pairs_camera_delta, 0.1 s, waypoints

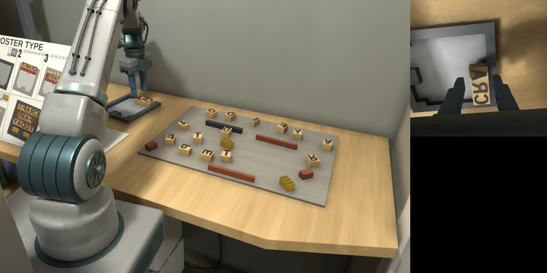R -234 -166 1142, -1 86 51, 54 -42 73, 39. Base. Camera 503, 2 -86 -51

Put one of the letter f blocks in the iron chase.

position x=+16 y=+1 z=-38 rotation rx=+0.0 ry=-0.3 rz=+0.1 | base forward=+0 left=+0 turn_left=+0.0
